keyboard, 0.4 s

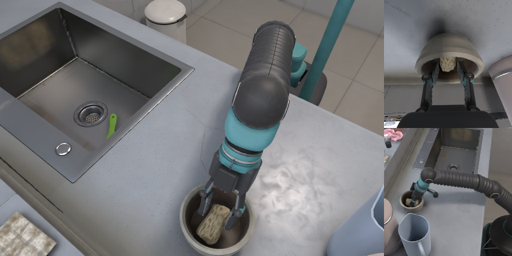R 46 541 210, -23 90 -37, 85 0 -52, 42. Camera 1396, 0 80 60, 100 0 0

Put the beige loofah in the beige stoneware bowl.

> d17 r63 w42 k3 j2
